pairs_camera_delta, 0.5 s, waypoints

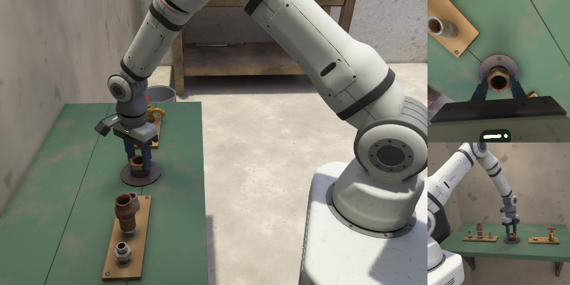R -195 48 968, 0 81 59, -81 -34 47, 46. Base. Camera 647, 1 -81 -58

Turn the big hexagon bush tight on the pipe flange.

position x=+0 y=+0 z=+0 rotation rx=-0.6 ry=+50.0 rz=+36.4 grip=-13 | base forward=+0 left=+0 turn_left=+0.0
